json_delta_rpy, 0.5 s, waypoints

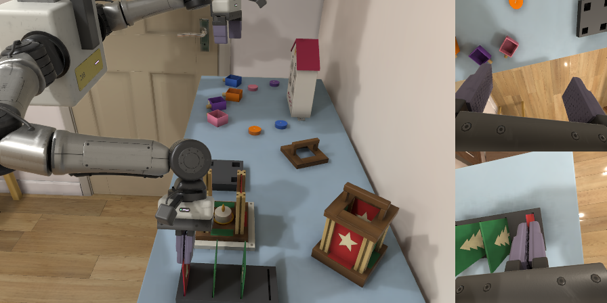R 482 -637 108, 0 -51 -86, -100 0 1, 2. L 529 -1 323, 6 -13 -99, -36 -93 10, 94. Base. Camera 571 -1062 617, -3 83 -55, 100 5 1

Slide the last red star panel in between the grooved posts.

{"right": {"position": {"x": 2.6, "y": 18.1, "z": 101.7}, "rotation": {"roll": 0.1, "pitch": -0.1, "yaw": 0.0}, "grip": 0.00}, "base": {"forward": -0.1, "left": 0.0, "turn_left": 0.0}}
